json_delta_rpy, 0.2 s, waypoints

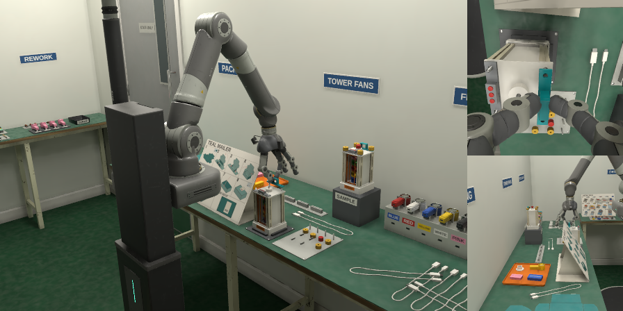R 500 30 222, 3 -8 -100, 100 0 3, 7, tips 0 -16 175, 30 95 176, 0 13 178, -30 95 176. Base. Camera -709 -1259 881, 59 75 -31, 78 -63 -4

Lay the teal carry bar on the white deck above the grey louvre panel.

{"arm": {"position": {"x": 0.1, "y": 0.0, "z": -5.1}, "rotation": {"roll": -0.4, "pitch": -0.5, "yaw": -0.2}, "grip": 0.00, "thumb": {"thumb_x": 0.0, "thumb_y": 9.6, "thumb_z": -3.7}, "index": {"index_x": 0.0, "index_y": -0.1, "index_z": 0.1}, "middle": {"middle_x": 0.0, "middle_y": -14.6, "middle_z": -6.0}, "ring": {"ring_x": 0.0, "ring_y": -0.3, "ring_z": 0.1}}, "base": {"forward": -0.2, "left": 0.0, "turn_left": 0.0}}
